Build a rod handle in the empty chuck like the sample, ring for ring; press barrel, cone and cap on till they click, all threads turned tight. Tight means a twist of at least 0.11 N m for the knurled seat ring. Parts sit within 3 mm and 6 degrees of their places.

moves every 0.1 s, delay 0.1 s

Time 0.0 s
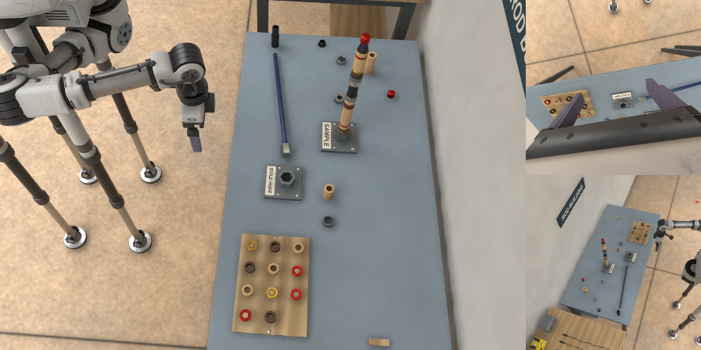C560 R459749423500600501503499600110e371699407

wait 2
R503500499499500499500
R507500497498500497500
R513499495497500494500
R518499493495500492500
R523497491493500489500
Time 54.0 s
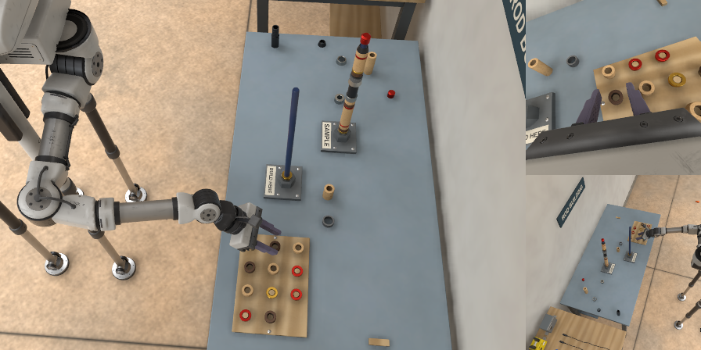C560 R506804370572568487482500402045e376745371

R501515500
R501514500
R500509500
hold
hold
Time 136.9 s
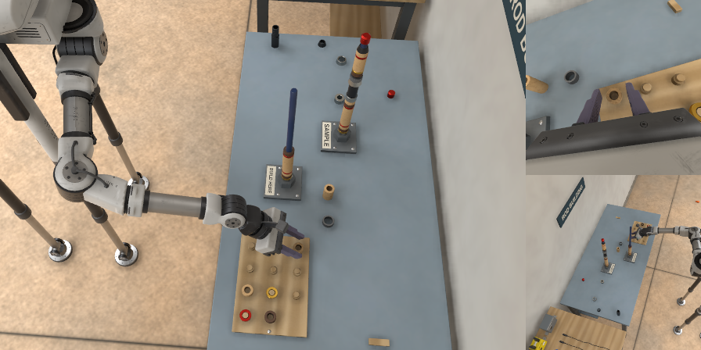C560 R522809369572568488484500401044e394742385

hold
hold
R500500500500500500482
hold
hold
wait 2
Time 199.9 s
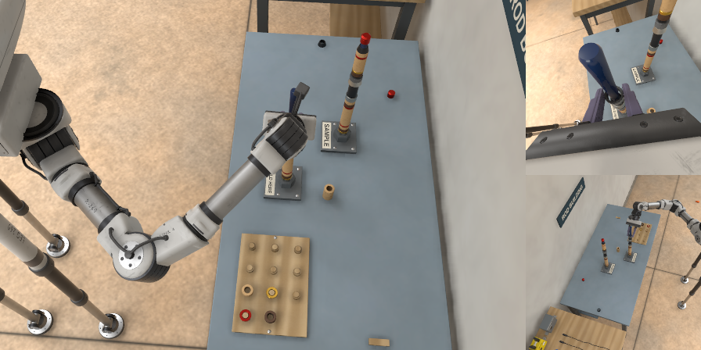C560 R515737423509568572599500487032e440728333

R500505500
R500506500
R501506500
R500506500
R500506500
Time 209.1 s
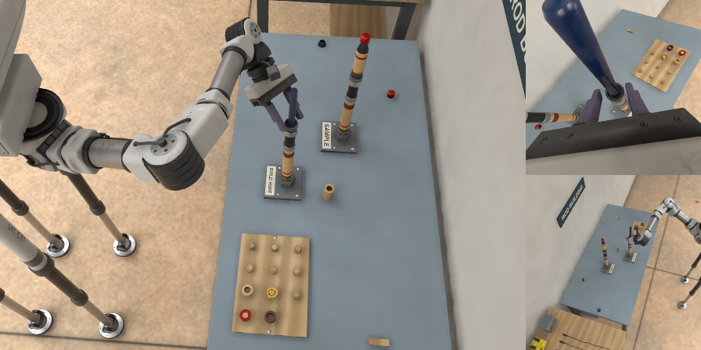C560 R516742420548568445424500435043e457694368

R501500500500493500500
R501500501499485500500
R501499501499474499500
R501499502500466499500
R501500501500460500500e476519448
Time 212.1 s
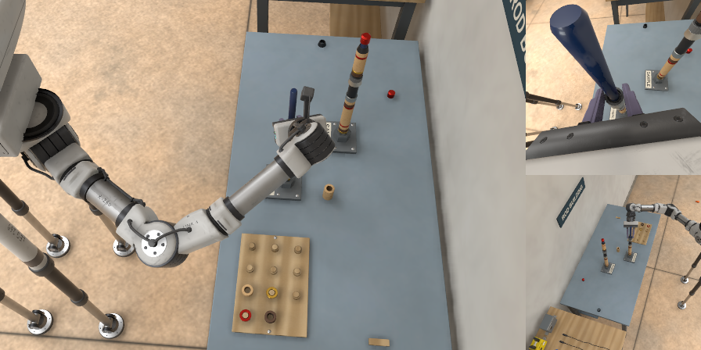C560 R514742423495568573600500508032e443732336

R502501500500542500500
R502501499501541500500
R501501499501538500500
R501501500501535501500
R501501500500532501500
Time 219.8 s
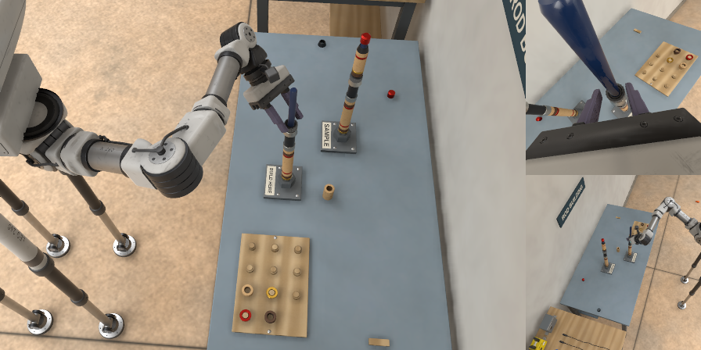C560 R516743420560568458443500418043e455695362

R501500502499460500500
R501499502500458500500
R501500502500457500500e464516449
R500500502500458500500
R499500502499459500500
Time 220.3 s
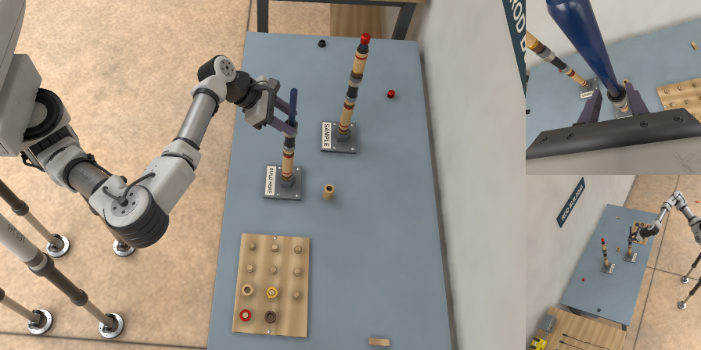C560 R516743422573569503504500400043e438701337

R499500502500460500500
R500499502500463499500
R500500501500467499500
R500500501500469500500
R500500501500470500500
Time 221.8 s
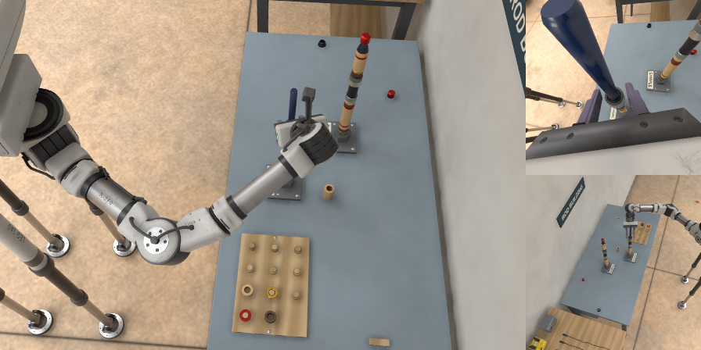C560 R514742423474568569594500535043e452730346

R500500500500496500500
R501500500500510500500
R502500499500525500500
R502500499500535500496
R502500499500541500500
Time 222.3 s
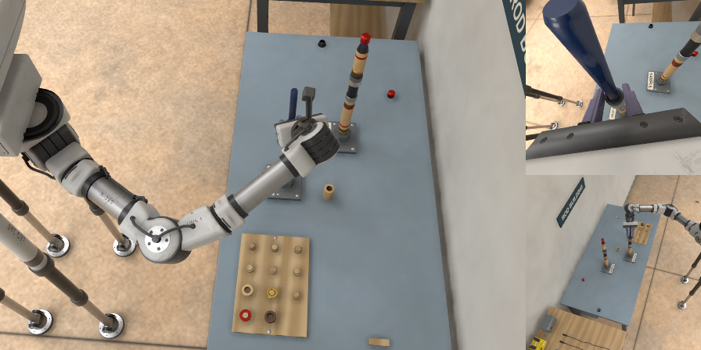C560 R514743423495568573600500507032e446732339

R502500500500542500500
R503500500500542501500
R502500499501540501500
R501500499501537500500
R501500499501534500500
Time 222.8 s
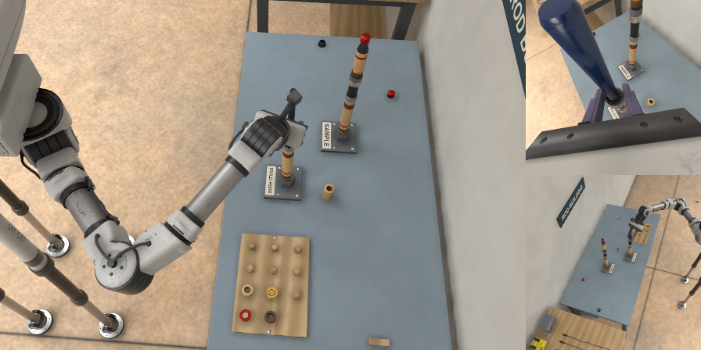C560 R515743423543568559581500442032e430722325

R501500500500532501500e490460499
R501501500501530501500
R500501500501530501500
R500501499501531501500
R500501499501535501500
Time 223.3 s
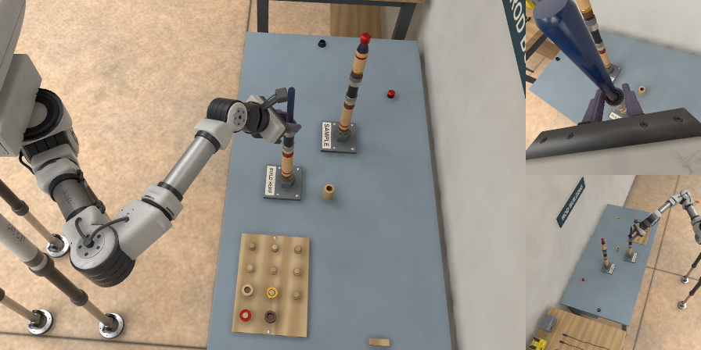C560 R516743422565568533545500411032e428704328

R501501499501538501500e527478529
R501501499501541501500e538493535
R501502499501542501500
R500502499502543501500e538483552
R499502498501544501500
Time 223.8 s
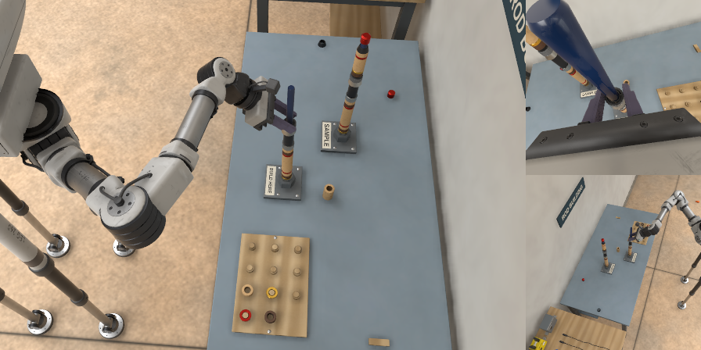C560 R516743421571568484478500402032e444695346

R498502498501543501500
R498502498501540501511
R498502499501532501500
R499502500501523501500
R499502500501512500500
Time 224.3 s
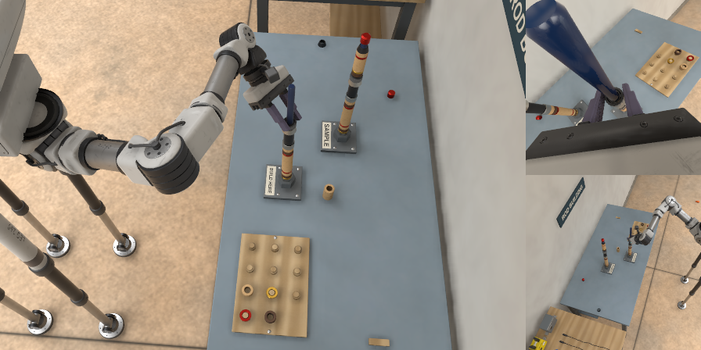C560 R516743420550568446427500432035e456693368

hold
hold
hold
R500500500
hold
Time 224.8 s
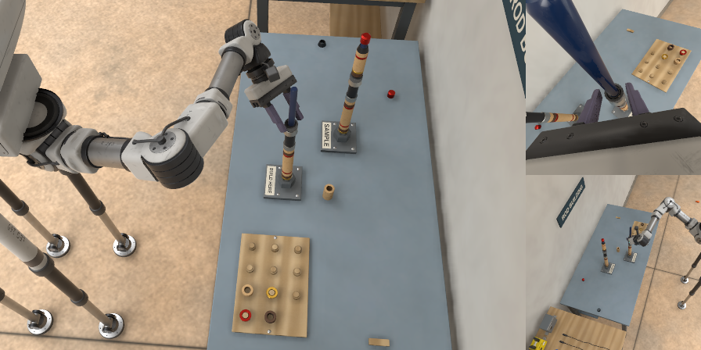C560 R516743420548568445424501435043e457693368

hold
hold
R500500501500494500500
R501500501500485500500
R501499500499474500500
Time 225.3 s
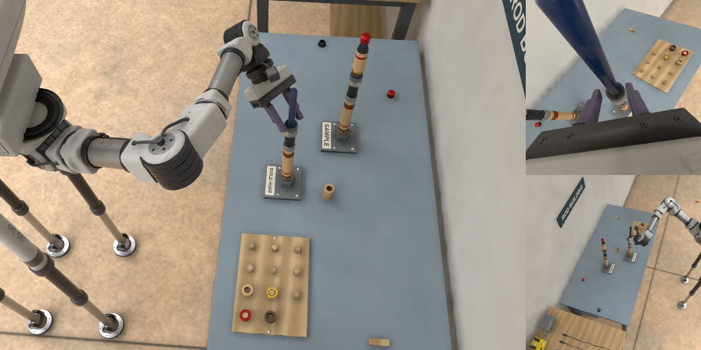C560 R516743421555568452434501425043e455693366

R501500501499466500500e481509457
R501500502499460500500e477521447
R501500502500458500500
R501499501500458500500
R500499502500458500500
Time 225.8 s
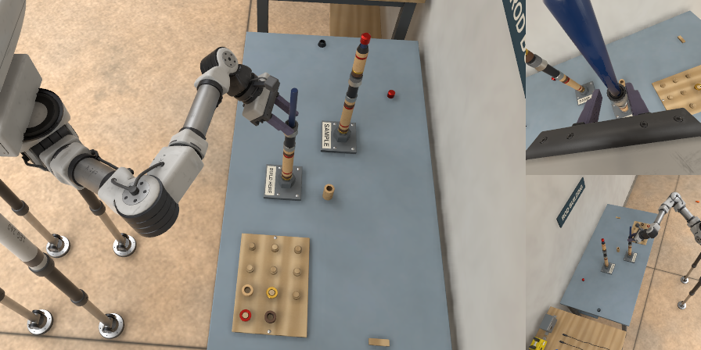C560 R516743421572569492489500401043e443700342

R500501502500458500500
R500501502500460499500
R500500501500464499500
R499499501500467499500
R499499501500469500500
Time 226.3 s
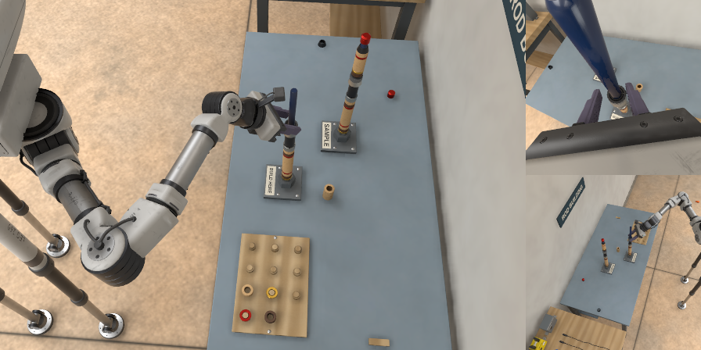C560 R516743423562568539553500415043e429713326

R499500501499470500500
R499500501499469500500
R499501501500467500500
R499501501500464500500
R498501501500461499500
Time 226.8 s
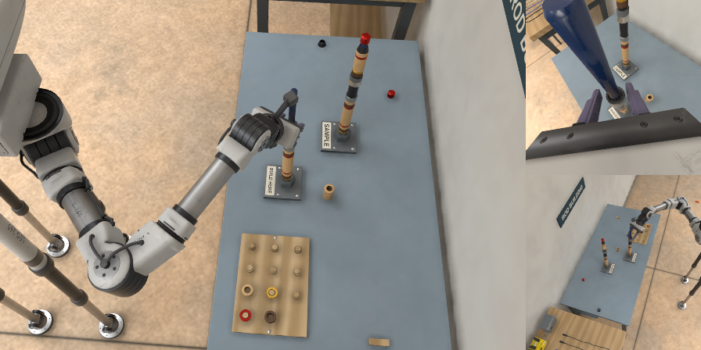C560 R515743423532568566590501456043e432727327

R497500501499459499500
R497501501499458499500
R497500501499458500500
R497501501500461500486e535493538
R498500500500469499500
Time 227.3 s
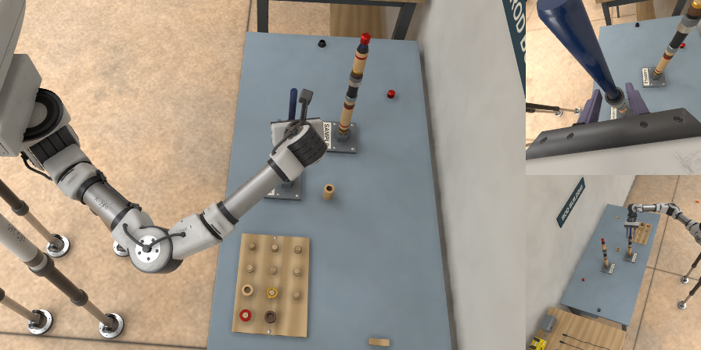C560 R514743423481568571597501525043e449731342

R499500499500479499500
R499500499499495500500
R500500500499510500500
R502500500500525500500
R503500500500535500500
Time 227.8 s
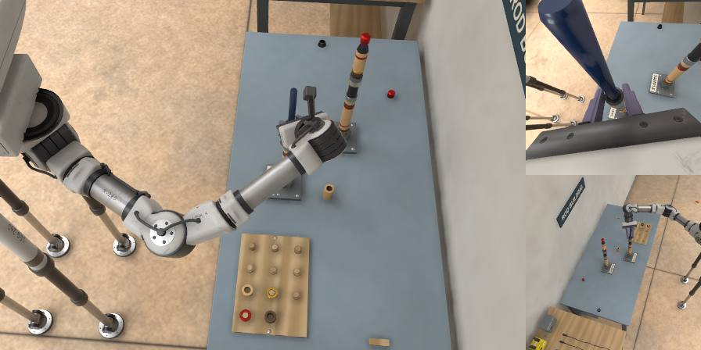C560 R514743423480568570596500527032e449730343

R503501499500540500496
R502500499500542500500
R502500500501542500500
R502500500501541500500
R502500500501537500500
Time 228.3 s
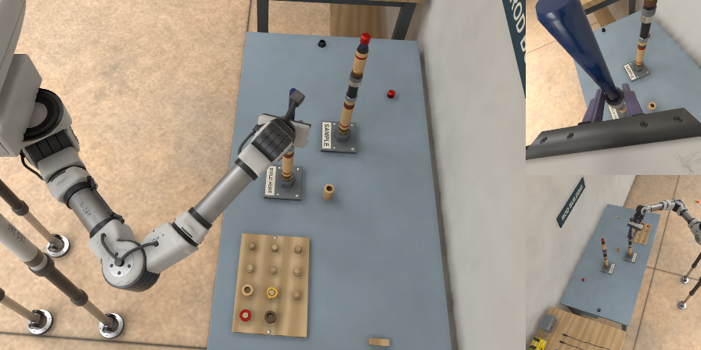C560 R515743423531568566590500457032e432725327

R501500499501534500500
R501501499501531501500
R500501500501530501500
R501501500500530501500
R500501500500531501500
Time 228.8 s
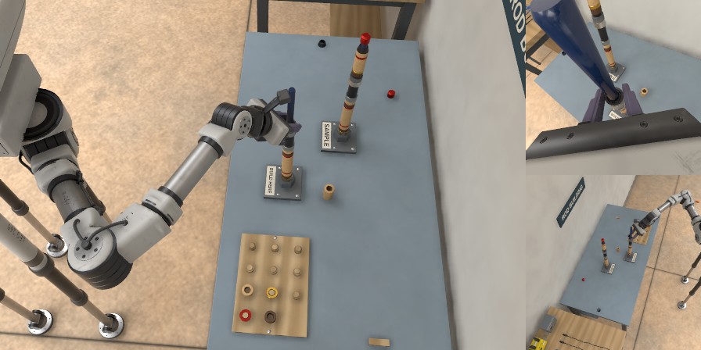C560 R516743422562568540555500416032e426704327

R501502499501535501500e520482520
R501502498501538501500e530493526
R501501498501541501500e541504533
R501502498501542501500e544502542
R500502498501543501500
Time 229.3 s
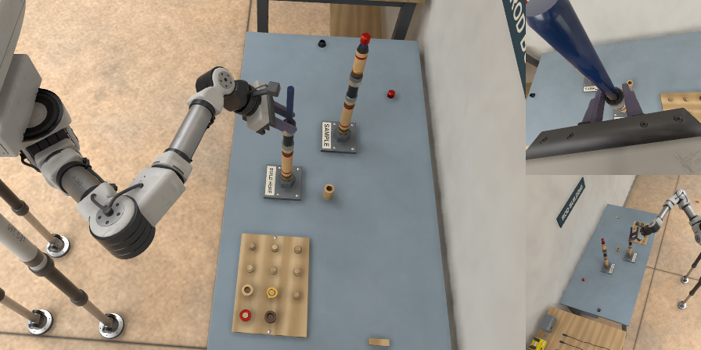C560 R516743421573568495493500400032e441699341

R499502498501544501500
R499502498501543501500
R499502499501540501511e526491551
R498502499501532501500
R498502500501522500500
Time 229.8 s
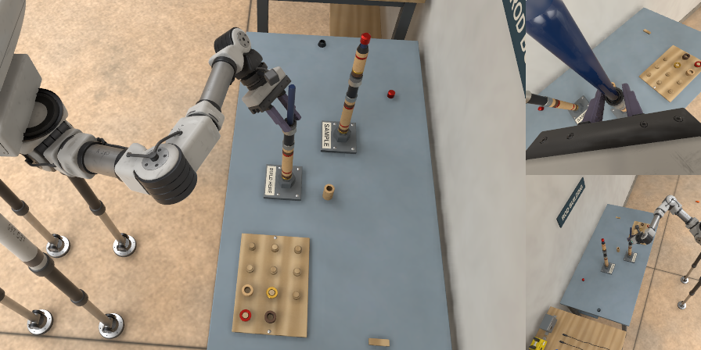C560 R516743420552568448429500430032e456694365

R499502500501505500500
R500501500500490501500
R501500500500476501500
R501500502500466500500
R501500502500460500500e475517447
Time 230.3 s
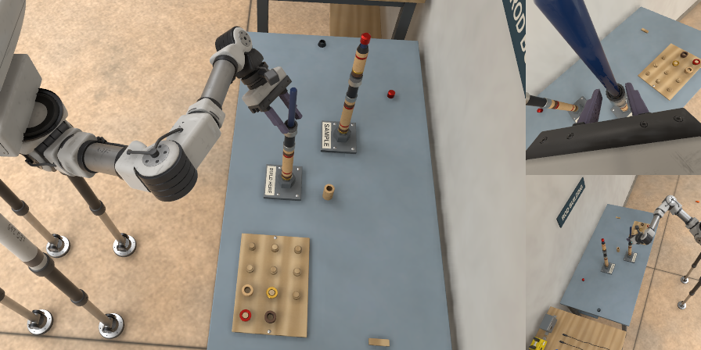C560 R516743421562568462448500415043e452694358

R501500502499458500500e473529444
R501500502499457500500
R500500502500457499500
R499499502500459500500
R499500502500461500500
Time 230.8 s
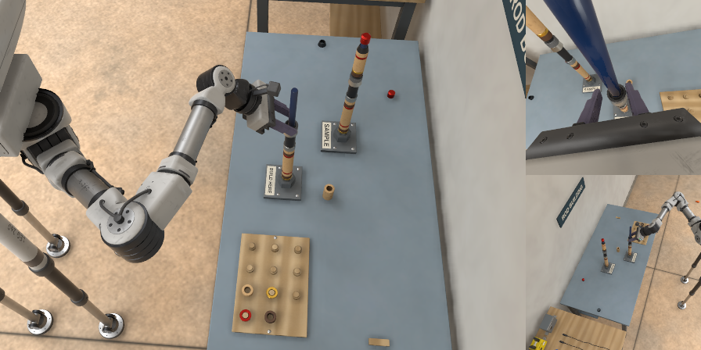C560 R516743422572568513518500402043e436707333

R500500502500464500500
R500500501500466499500
R500499500500469499500
R499500500500470500500
R499500501500469500500
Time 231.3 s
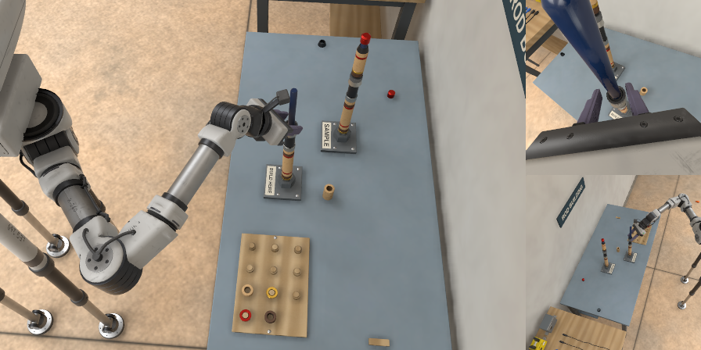C560 R516743423553568551569500428043e428719325

R499500501499467500500
R498501502499464499500
R498500501499461499500
R497501501500459500500
R497500501500458500500
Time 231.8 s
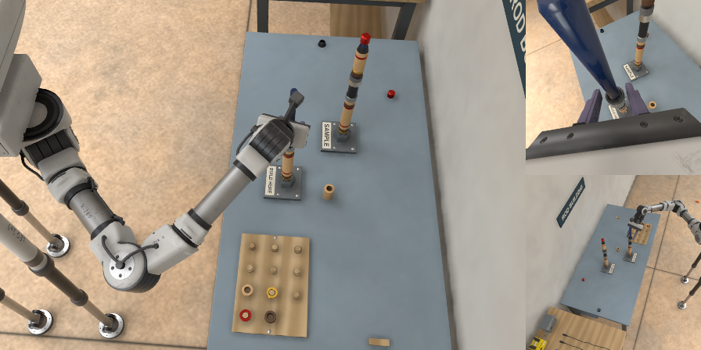C560 R515743423513568572598500482043e438732332

R497501501500458499500
R497500501499461499486
R498500500499469499500e529486533
R499500500499478500500
R499500499500488500500
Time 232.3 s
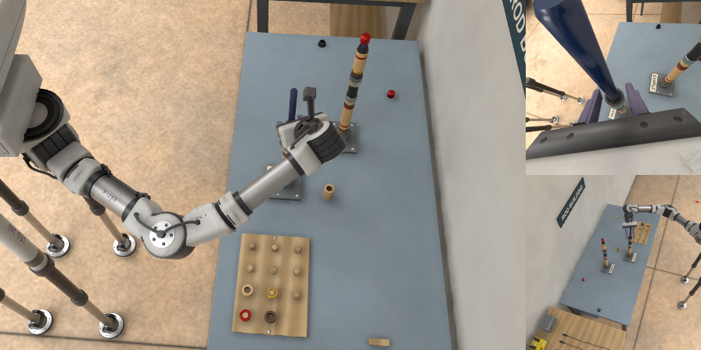C560 R513743423468568566590500543032e453730348

hold
hold
hold
R500500500499501500496
hold
R500500500500500500500
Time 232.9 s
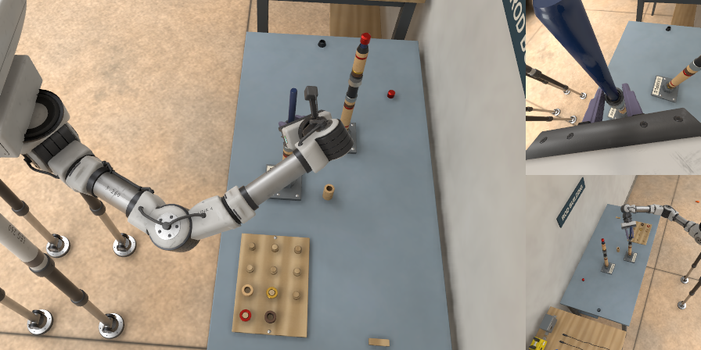C560 R513743423468568566590500544032e454729349

hold
hold
R501500500500507500500
R501500500500515500500
R502500500500526500500
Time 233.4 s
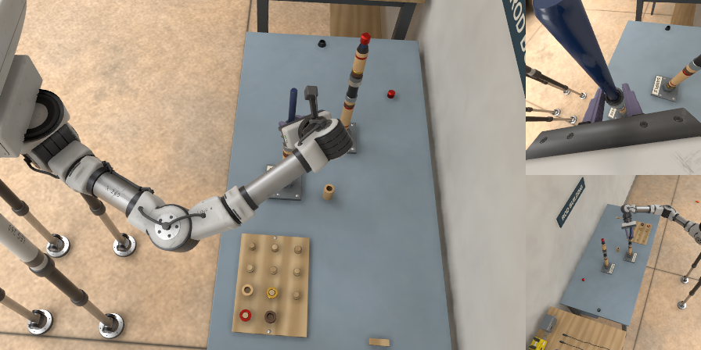C560 R514743423474568568593500536032e452730346

R502500500500534500500
R503500500500540500500
R502500499501542500500
R502500499501542500500
R502500499501540500500
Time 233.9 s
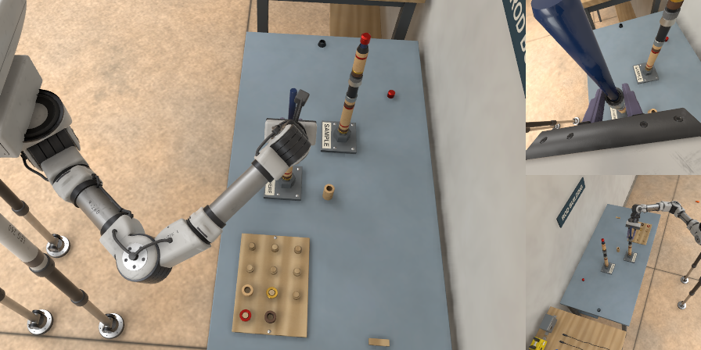C560 R515743423522568570596500471032e435728329

R502500500501537500500
R501500500501534500500
R501501500500532501500e489457499
R500501500500530501500
R500501499501530501500
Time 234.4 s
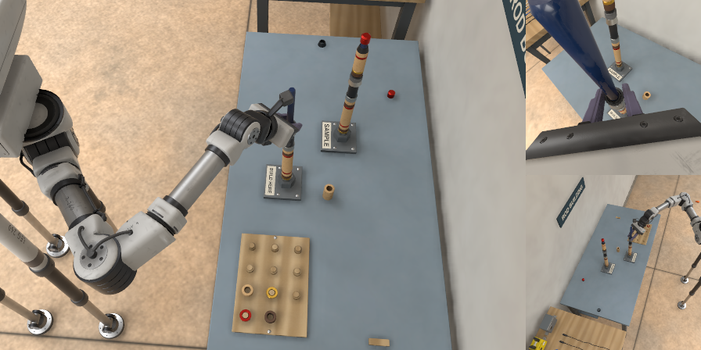C560 R516743423557568546563499422031e426708326

R500501499501531501500
R501502499501534502500e518476522
R501502499501538502500e531492527
R501502498502541501500e538496534
R501502498502543501500e544504539
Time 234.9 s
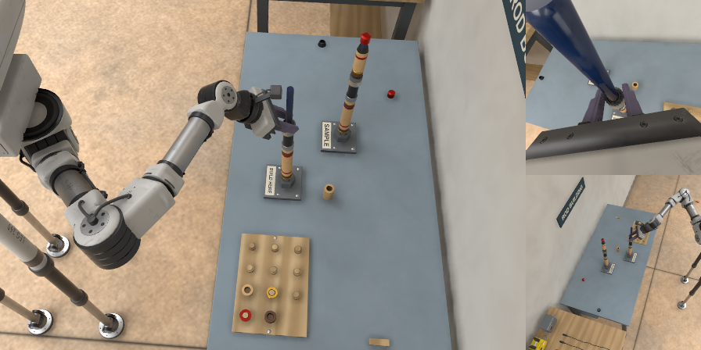C560 R516743422573568510515499401031e436699337

R501502498501544501500e545502548
R500502499501544501500
R499502499501543501500e532488554
R498502499502540501512
R498502499502532501500
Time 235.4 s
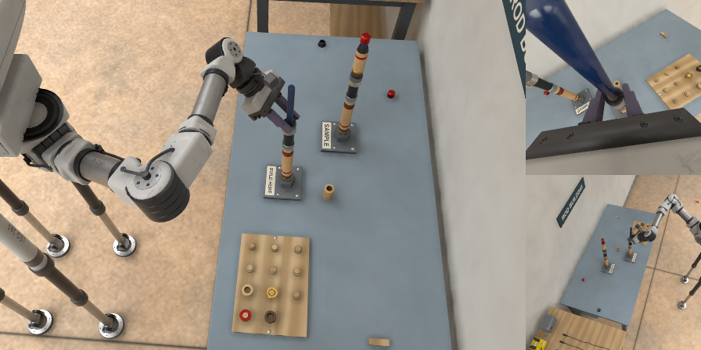C560 R516743420559567455439500420031e455696361

R498502500501521501500
R499502500501505501500
R500502501501491501500
R501500500500476500500
R501500501500466500500
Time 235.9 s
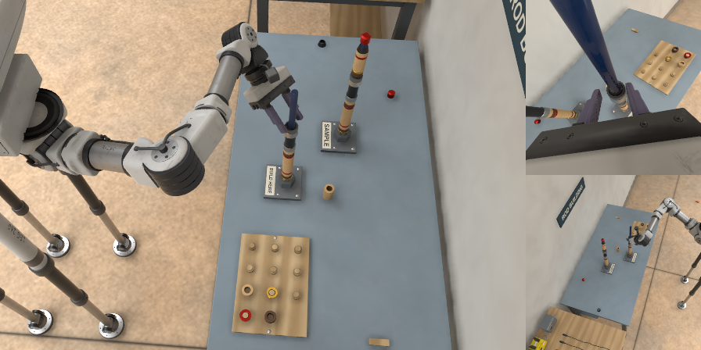C560 R516744421554568451433500426043e455696362

R501500502500460500500
R501500502500458500500
R500500502499457500500
R500500502499457500500
R500500502500458500500e464523458
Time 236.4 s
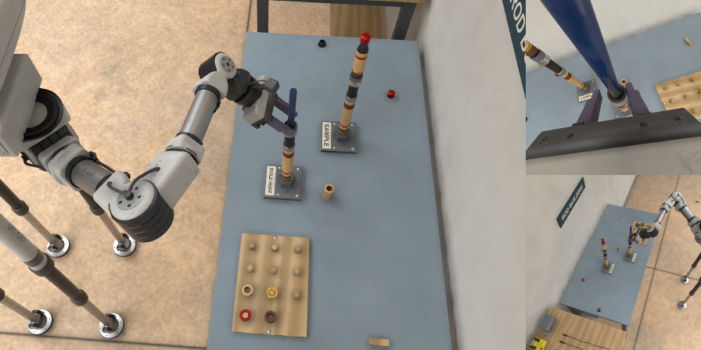C560 R516744422573568503504499400043e439702337

R500500502500460500500
R500499501500464500500
R499499501500467500500
R499500501500469500500
R499500501500470500500
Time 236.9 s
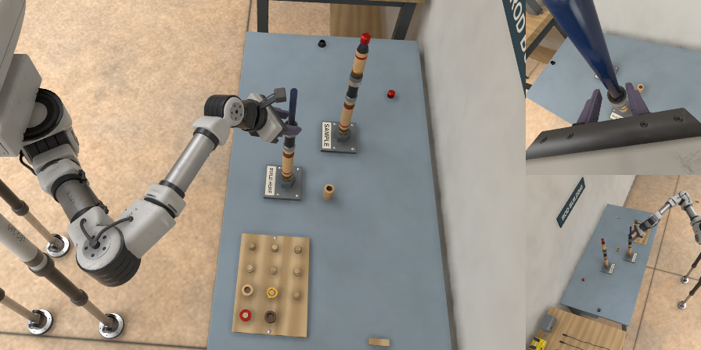C560 R516744423560569542557500418043e428713325

R500500501500470500500
R499500501500468499500
R498501501500464499500
R498501501499461500500
R498501501499459500500
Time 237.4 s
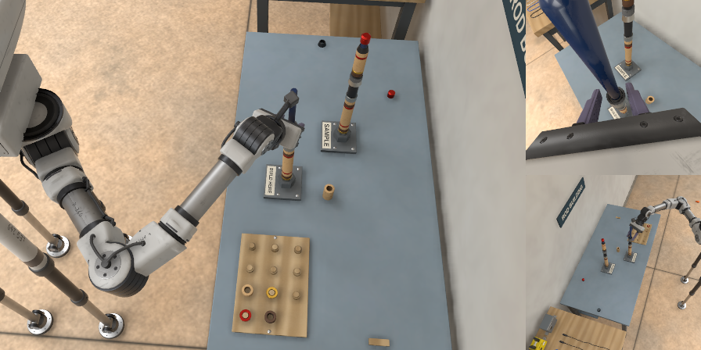C560 R515744423523568569595500468043e434729328

R497500501500458500500
R497500501500458499500
R497500500500460499485
R498500500499468499500
R498500500499479500500
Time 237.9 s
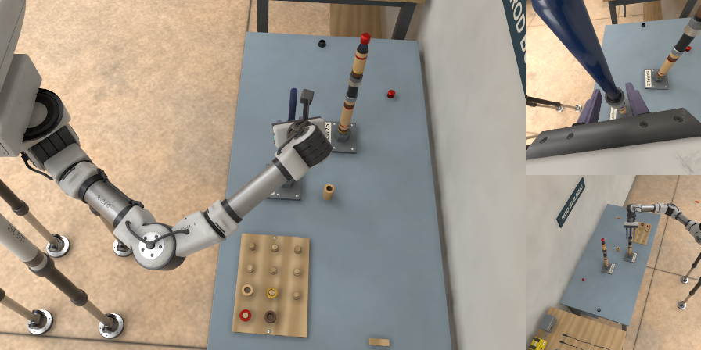C560 R514743423474568569594500535043e451731346

R499500500499496500500
R500501500500510500500
R502501499500525500500
R503501500500535500500
R503501500500541500496
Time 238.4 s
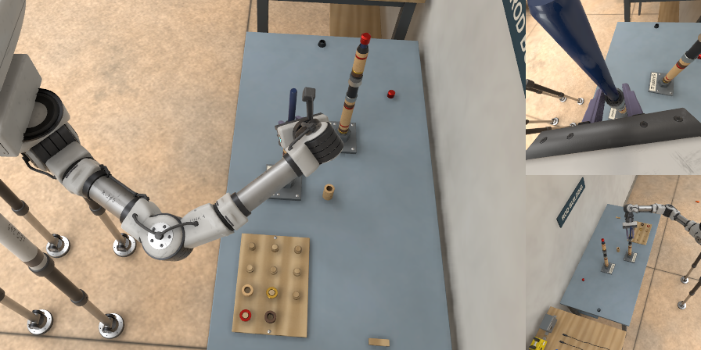C560 R514743423490568572599500514032e446731339

R503501499500542500500
R502501499501542500500
R502500499501540500500
R501500500501537500500
R501501500500534500500e483460492
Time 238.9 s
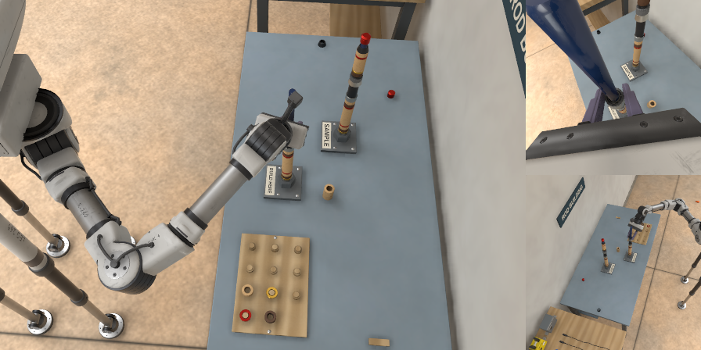C560 R515744423539568562585500447032e429722325

R501501500500532501500
R501501499501530501500
R501501499501530501500
R500501499501531501500
R500502500501534501500
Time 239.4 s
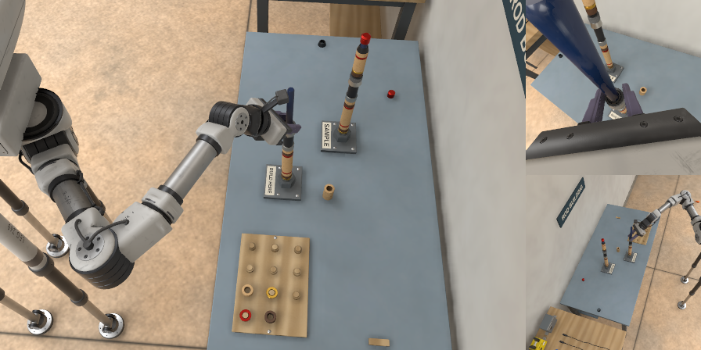C560 R516744422566568533545500411032e428703328

R501502499501538501500e527481528
R501502499501541501500e539495535
R501502498501543501500
R500502498501544501500
R499502498501544501500
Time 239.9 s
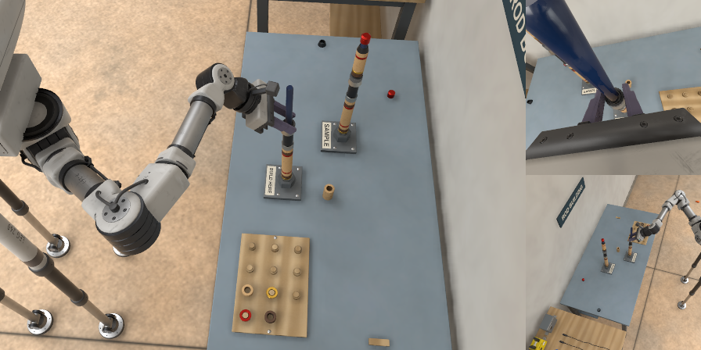C560 R516744421572568484478500402032e445696346

R499502499501542501500
R498502499501540501511e527495550
R498502499501532501500
R498502499501523501500
R499502500501512501500
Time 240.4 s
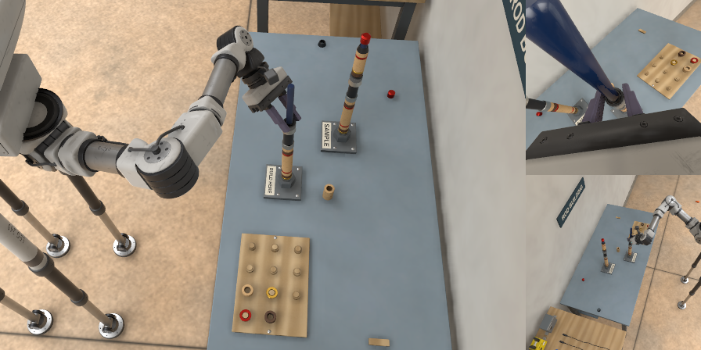C560 R516744420550568446427500432043e457694367

hold
hold
R500500500
hold
hold
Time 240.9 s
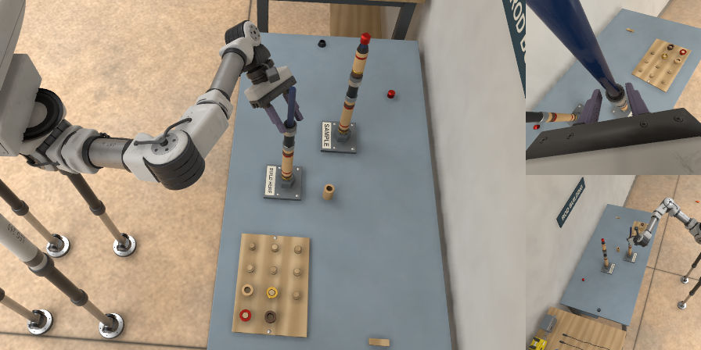C560 R516744420548568445424500435043e457694368

hold
hold
R500500500500494500500
R500500501500486500500
R501500501500474500500
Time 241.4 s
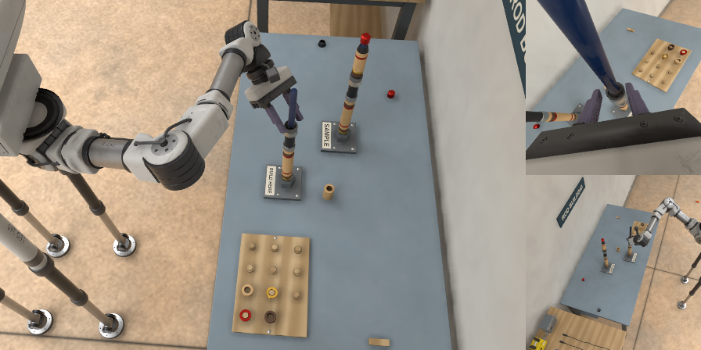C560 R516744420552568449430500428043e456694366

R501500501500465500500
R501500501499460500500e475517447
R501500502499458499500
R501500502500458499500
R500499502500458500500
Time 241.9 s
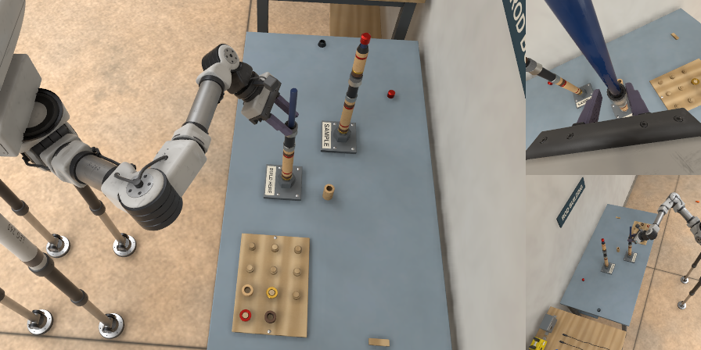C560 R516744421572568487483500402043e443701342

R499499502500459500500
R500500501500460500500
R500500501500463499500
R500500501500467499500
R499500501500469500500
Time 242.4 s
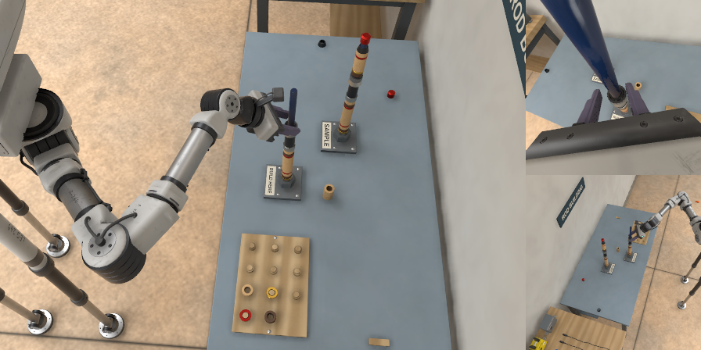C560 R516744423564568535548500412043e429713326

R500500501499470500500
R499500501499469500500
R499501501499468500500
R498500501500465500500
R498500501500461499500
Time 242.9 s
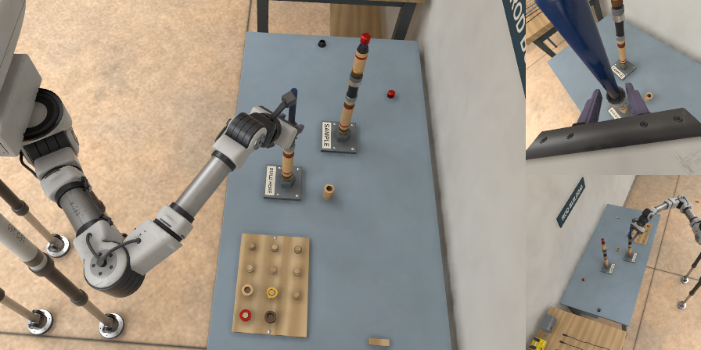C560 R515744423532569565589501455043e432726327

R497500501500459499500
R497501501499458499500
R497501501499458500500
R497500501499460500486
R498500500500468500500e529489534
